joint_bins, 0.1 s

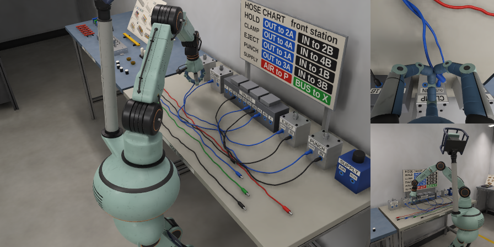R joints -43 34 91 -9 42 -17, 421 391 85, 12 8 -99, 40 91 12, 1, tips 0 -7 132, 11 6 133, -6 2 133. Torso joints 291. Base. Camera -401 -1117 1004, 37 74 -56, 88 -48 -7

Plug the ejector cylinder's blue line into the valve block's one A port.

130 126 132 124 126 143 0 128 128 128 128 128 128 128 128 128 128 128 128 128
